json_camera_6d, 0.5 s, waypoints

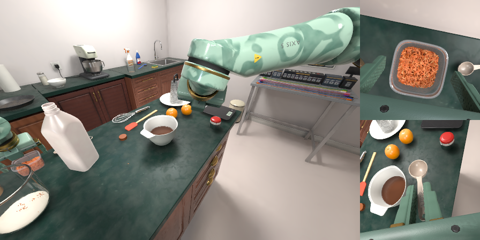R 57 -53 415, 5 17 98, 97 22 -9, 12. L -623 157 522, -29 64 71, 63 -43 64, 102. Base. Head -19 34. Camera 531, 0 -83 -56
{"right": {"position": [0.057, -0.053, 0.415], "rotation": [0.227, -0.962, 0.149, 0.973, 0.216, -0.088], "gripper": 0.012}, "left": {"position": [-0.623, 0.157, 0.522], "rotation": [-0.717, -0.638, 0.281, 0.635, -0.430, 0.642], "gripper": 0.102}, "base": [0.000, 0.000, 0.000], "head": [-0.339, 0.599]}

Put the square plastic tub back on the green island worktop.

{"right": {"position": [0.057, -0.053, 0.414], "rotation": [0.227, -0.962, 0.149, 0.973, 0.216, -0.088], "gripper": 0.009}, "left": {"position": [-0.616, 0.117, 0.487], "rotation": [-0.717, -0.638, 0.280, 0.634, -0.431, 0.642], "gripper": 0.102}, "base": [0.000, 0.000, 0.000], "head": [-0.338, 0.599]}
